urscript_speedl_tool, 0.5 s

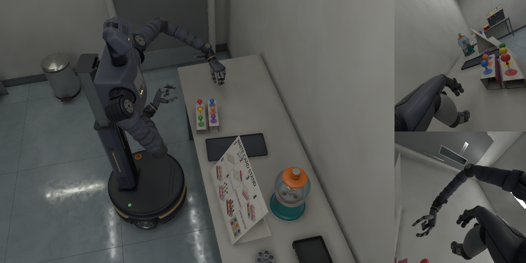R -221 1533 1537, 98 2 21, -14 -66 74, 42, tips 15 19 124, 24 75 125, 6 75 125, -10 40 66, -22 39 60. L 35 1595 1676, 10 92 -39, -55 38 75, 42, tips 15 -18 124, 23 -76 125, 7 -75 125, -10 -40 66, -21 -39 59. Base. Camera 2453, -4 78 63, 100 6 0

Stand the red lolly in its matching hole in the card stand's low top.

speedl(in_tool([0.000, 0.000, 0.000, 0.00, 0.00, 0.00]), a=5) # right
rq_move(145) # right
set_thumb([0.000, 0.000, 0.000]) # right
set_index([0.000, 0.000, 0.000]) # right
set_middle([0.000, 0.000, 0.000]) # right
set_ring([0.000, 0.000, 0.000]) # right
set_little([0.000, 0.000, 0.000]) # right
speedl(in_tool([-0.024, 0.027, -0.033, 0.00, 0.00, 0.00]), a=5) # left
rq_move(143) # left
set_thumb([0.000, 0.000, 0.000]) # left
set_index([0.000, 0.000, 0.000]) # left
set_middle([0.000, 0.000, 0.000]) # left
set_ring([0.000, 0.000, 0.000]) # left
set_little([0.000, 0.000, 0.000]) # left
set_base([0.000, 0.000, 0.000])
